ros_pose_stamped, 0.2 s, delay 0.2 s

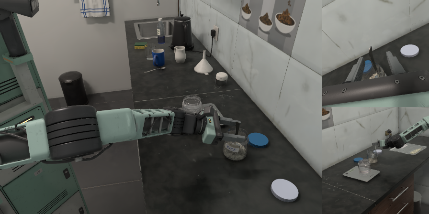R 724 541 144, 77 58 -25, 56 -81 -17, 54. Camera 895 -83 659, -51 65 -56, 81 59 -4
pose: {position: {x: 0.7245, y: 0.5412, z: 0.1435}, orientation: {x: -0.768, y: -0.183, z: -0.562, w: 0.245}}
gripper: {position: 0.0544}

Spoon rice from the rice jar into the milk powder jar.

pose: {position: {x: 0.7234, y: 0.5425, z: 0.1479}, orientation: {x: -0.723, y: 0.001, z: -0.671, w: 0.165}}
